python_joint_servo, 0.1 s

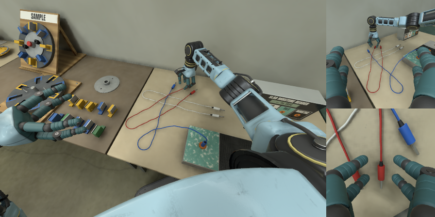R joints 62 32 -46 48 57 -94 -2, 600 -347 44, -1 5 -100, 99 13 0, 39, tips 19 -27 131, 19 28 131, -19 28 131, -19 -28 131. L joints 4 20 22 139 -80 86 -124, 373 140 312, 30 -94 -16, -95 -30 -4, 112, tips 19 66 131, 19 -66 131, -19 -66 131, -19 66 131. Torso joints 691. Base. Camera 122 -25 561, 55 -20 -81, -34 -94 0
right.servo_j([1.086, 0.558, -0.797, 0.833, 0.992, -1.632, -0.034])
right.gripper.move(0.039)
right.move_thumb(0.019, -0.027, 0.131)
right.move_index(0.019, 0.028, 0.131)
right.move_middle(-0.019, 0.028, 0.131)
right.move_ring(-0.019, -0.028, 0.131)
left.servo_j([0.065, 0.357, 0.389, 2.419, -1.396, 1.503, -2.169])
left.gripper.move(0.112)
left.move_thumb(0.019, 0.066, 0.131)
left.move_index(0.019, -0.066, 0.131)
left.move_middle(-0.019, -0.066, 0.131)
left.move_ring(-0.019, 0.066, 0.131)
torso.move(0.691)
base.move(0.000, 0.000, 0.000)

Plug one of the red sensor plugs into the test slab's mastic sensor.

right.servo_j([1.071, 0.537, -0.802, 0.792, 0.982, -1.590, -0.049])
right.gripper.move(0.031)
right.move_thumb(0.019, -0.022, 0.131)
right.move_index(0.019, 0.023, 0.131)
right.move_middle(-0.019, 0.023, 0.131)
right.move_ring(-0.019, -0.023, 0.131)
